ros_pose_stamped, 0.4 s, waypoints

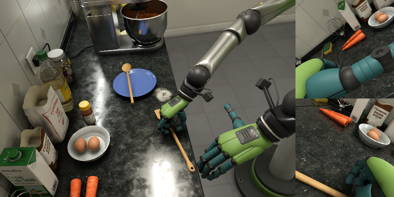R 716 198 913, 6 29 -96, 97 23 12, 15, tips 18 26 106, 17 69 108, 6 44 74, -10 40 66, -22 39 59. L 620 431 1078, 13 1 -99, -99 -9 -13, 76, tips 123 -15 39, 21 -106 124, 4 -106 125, -13 -107 122, -29 -103 103. Camera 781 736 1614, 1 -72 -69, -99 8 -9
right_pose: {position: {x: 0.7163, y: 0.1982, z: 0.9130}, orientation: {x: -0.607, y: -0.781, z: -0.132, w: 0.068}}
right_gripper: {position: 0.0154}
right_thumb: {thumb_x: 0.0175, thumb_y: 0.0259, thumb_z: 0.1064}
right_index: {index_x: 0.0170, index_y: 0.0687, index_z: 0.1080}
right_middle: {middle_x: 0.0062, middle_y: 0.0438, middle_z: 0.0744}
right_ring: {ring_x: -0.0102, ring_y: 0.0399, ring_z: 0.0662}
right_little: {little_x: -0.0218, little_y: 0.0392, little_z: 0.0593}
left_pose: {position: {x: 0.6200, y: 0.4312, z: 1.0780}, orientation: {x: -0.736, y: 0.674, z: -0.045, w: 0.049}}
left_gripper: {position: 0.0762}
left_thumb: {thumb_x: 0.1233, thumb_y: -0.0150, thumb_z: 0.0395}
left_index: {index_x: 0.0211, index_y: -0.1059, index_z: 0.1242}
left_middle: {middle_x: 0.0040, middle_y: -0.1065, middle_z: 0.1253}
left_ring: {ring_x: -0.0126, ring_y: -0.1070, ring_z: 0.1215}
left_little: {little_x: -0.0290, little_y: -0.1030, little_z: 0.1028}

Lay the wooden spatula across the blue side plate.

right_pose: {position: {x: 0.7158, y: 0.1986, z: 0.8953}, orientation: {x: -0.607, y: -0.781, z: -0.132, w: 0.067}}
right_gripper: {position: 0.0155}
right_thumb: {thumb_x: 0.0165, thumb_y: 0.0253, thumb_z: 0.1067}
right_index: {index_x: 0.0173, index_y: 0.0680, index_z: 0.1079}
right_middle: {middle_x: 0.0062, middle_y: 0.0439, middle_z: 0.0744}
right_ring: {ring_x: -0.0102, ring_y: 0.0400, ring_z: 0.0662}
right_little: {little_x: -0.0214, little_y: 0.0397, little_z: 0.0590}
left_pose: {position: {x: 0.6199, y: 0.4314, z: 1.0778}, orientation: {x: -0.736, y: 0.674, z: -0.045, w: 0.049}}
left_thumb: {thumb_x: 0.1236, thumb_y: -0.0146, thumb_z: 0.0395}
left_index: {index_x: 0.0211, index_y: -0.1056, index_z: 0.1243}
left_middle: {middle_x: 0.0040, middle_y: -0.1062, middle_z: 0.1253}
left_ring: {ring_x: -0.0126, ring_y: -0.1069, ring_z: 0.1215}
left_little: {little_x: -0.0282, little_y: -0.1043, little_z: 0.1022}
